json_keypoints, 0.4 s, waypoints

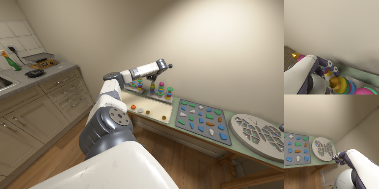R 477 31 424, 0 0 -100, 100 0 0, 96, tips 15 -12 123, 21 106 124, 4 106 125, -13 107 122, -28 104 102. L 494 657 159, 0 0 -100, -2 -100 0, 7, tips -3 -31 124, 31 -61 125, 6 -45 70, -10 -42 62, -22 -40 57. Base. Head 63 40. Camera 89 76 610, 35 68 -64, 89 -46 0
{"right": {"points": [477.2, 30.8, 543.6, 419.1, 30.8, 423.6, 535.1, 30.7, 423.6], "thumb": [14.9, -12.0, 123.1], "index": [21.1, 105.6, 124.2], "middle": [3.9, 106.3, 125.3], "ring": [-12.5, 106.7, 121.6], "little": [-28.1, 104.4, 102.2]}, "left": {"points": [493.3, 657.2, 279.1, 493.3, 643.9, 159.1, 493.7, 670.4, 159.1], "thumb": [-2.7, -31.2, 124.2], "index": [31.5, -60.7, 125.4], "middle": [6.2, -44.8, 69.8], "ring": [-9.8, -42.0, 61.9], "little": [-21.8, -40.4, 56.5]}, "base": [0.0, 0.0, 0.000], "head": [1.094, 0.694]}

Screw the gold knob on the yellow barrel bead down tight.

{"right": {"points": [477.3, 30.8, 543.5, 419.2, 30.8, 423.5, 535.2, 30.7, 423.4]}, "left": {"points": [493.4, 656.8, 279.1, 493.4, 636.8, 159.1, 494.0, 676.8, 159.1], "thumb": [15.4, -22.4, 124.4], "index": [14.6, -70.0, 125.6], "middle": [6.2, -44.8, 69.4], "little": [-21.5, -40.4, 56.7]}, "base": [-0.1, -0.2, 0.000], "head": [1.092, 0.693]}
